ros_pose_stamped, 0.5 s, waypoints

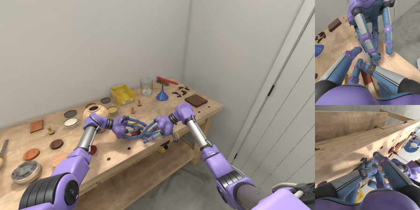R 641 -221 28, 19 74 -65, 47 52 72, 0, tips 0 28 160, 32 5 190, -1 36 190, -30 4 189. L 688 -195 55, -15 -87 -47, -96 0 30, 0, tips 0 -28 161, 32 -5 189, -1 -37 191, -36 -5 188. Camera 99 -36 667, 75 -34 -57, -41 -91 0
right_pose: {position: {x: 0.6406, y: -0.2213, z: 0.0280}, orientation: {x: -0.260, y: -0.870, z: -0.418, w: 0.016}}
right_gripper: {position: 0.0000}
right_thumb: {thumb_x: 0.0000, thumb_y: 0.0283, thumb_z: 0.1598}
right_index: {index_x: 0.0323, index_y: 0.0054, index_z: 0.1898}
right_middle: {middle_x: -0.0009, middle_y: 0.0364, middle_z: 0.1901}
right_ring: {ring_x: -0.0305, ring_y: 0.0037, ring_z: 0.1893}
left_pose: {position: {x: 0.6880, y: -0.1945, z: 0.0545}, orientation: {x: 0.657, y: -0.553, z: 0.259, w: 0.442}}
left_gripper: {position: 0.0000}
left_thumb: {thumb_x: 0.0000, thumb_y: -0.0277, thumb_z: 0.1606}
left_index: {index_x: 0.0323, index_y: -0.0055, index_z: 0.1890}
left_middle: {middle_x: -0.0009, middle_y: -0.0368, middle_z: 0.1906}
left_ring: {ring_x: -0.0365, ring_y: -0.0050, ring_z: 0.1876}

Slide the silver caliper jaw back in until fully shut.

right_pose: {position: {x: 0.6408, y: -0.2272, z: 0.0331}, orientation: {x: -0.259, y: -0.870, z: -0.419, w: 0.023}}
right_thumb: {thumb_x: 0.0000, thumb_y: 0.0286, thumb_z: 0.1595}
right_index: {index_x: 0.0322, index_y: 0.0054, index_z: 0.1898}
right_middle: {middle_x: -0.0009, middle_y: 0.0346, middle_z: 0.1900}
right_ring: {ring_x: -0.0339, ring_y: -0.0003, ring_z: 0.1907}
left_pose: {position: {x: 0.6868, y: -0.1945, z: 0.0495}, orientation: {x: 0.658, y: -0.552, z: 0.258, w: 0.442}}
left_thumb: {thumb_x: 0.0000, thumb_y: -0.0297, thumb_z: 0.1588}
left_index: {index_x: 0.0324, index_y: -0.0055, index_z: 0.1890}
left_middle: {middle_x: -0.0009, middle_y: -0.0318, middle_z: 0.1896}
left_ring: {ring_x: -0.0500, ring_y: -0.0057, ring_z: 0.1916}
